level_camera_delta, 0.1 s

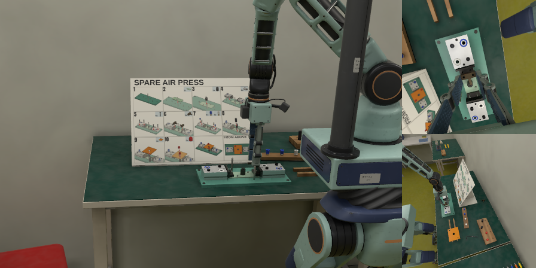R 185 572 1456, 0 100 -1, 15 -1 -99, 35. Base. Camera 649, 1 33 95, 100 -3 0

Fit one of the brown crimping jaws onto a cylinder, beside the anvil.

R500504504501500499466 B500500500
